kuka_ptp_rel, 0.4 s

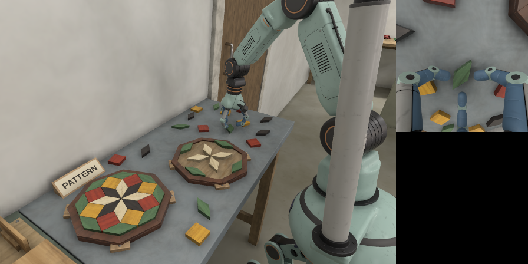R joints 10 20 111 4 39 -53, 424 -77 22, 1 1 -100, 76 65 1, 48, tips 0 -32 132, 27 16 133, -28 16 133. Torso joints 216. Base. Camera -164 699 525, 62 -61 -49, -69 -72 3

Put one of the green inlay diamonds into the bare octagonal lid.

PTP_REL {A1 -0.01, A2 0.34, A3 0.10, A4 0.01, A5 -0.43, A6 -0.01}
GRIP(46.2)
SET_thumb({thumb_x 0.0, thumb_y 2.1, thumb_z 0.5})
SET_index({index_x -2.0, index_y -1.6, index_z 0.0})
SET_middle({middle_x 2.0, middle_y -1.6, middle_z 0.0})
